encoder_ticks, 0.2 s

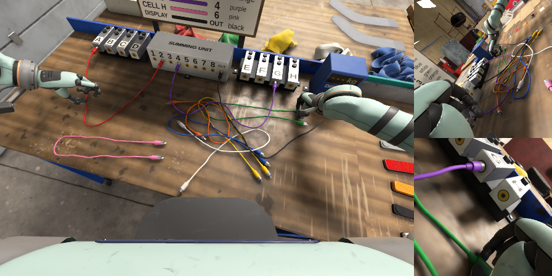R joints 32 70 -44 109 53 -65 77, 487 -331 1, 0 0 -100, 100 -8 0, 2, tips 15 27 90, 15 48 92, 6 37 58. L joints 17 66 -1 100 140 -88 -33, 430 320 142, 9 -29 -95, -28 91 -30, 13, tips 14 -21 90, 14 -58 91, 5 -36 62. Torso joints 272. Base. Head 0 57. Camera 109 0 530, 46 0 -89, 0 -100 0
2407,2840,1543,3289,2656,1305,2924,2,15,27,90,15,48,92,6,37,58,2246,2798,2034,3188,3636,1051,1673,13,14,-21,90,14,-58,91,5,-36,62,272,0,0,2048,2049,2700

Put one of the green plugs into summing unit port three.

2407,2840,1543,3289,2656,1305,2924,0,18,47,78,20,29,78,6,37,56,2246,2798,2034,3188,3636,1051,1673,13,14,-21,90,14,-58,91,5,-36,62,272,0,0,2048,2049,2699
